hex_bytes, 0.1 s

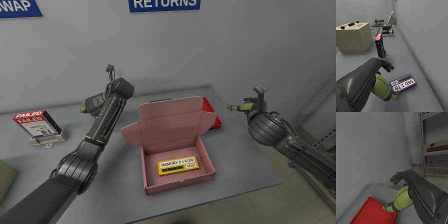R 280 379 433, -32 53 78, 92 0 38, 67, tips 15 6 125, 24 88 125, 6 88 125, -10 40 66, -21 39 59. L -320 447 492, -30 81 50, 89 6 44, 68, tips 15 -5 124, 24 -89 125, 7 -88 125, -10 -41 66, -22 -39 59. Base. Head -3 44. Camera 543, 0 70 72, 100 0 0

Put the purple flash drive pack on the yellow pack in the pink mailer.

8008008008008008004BA8008008008008008008008008008008008008008008007CF80884382D7F87D14A7800800800800800800800800800800800800800800800800800800800800
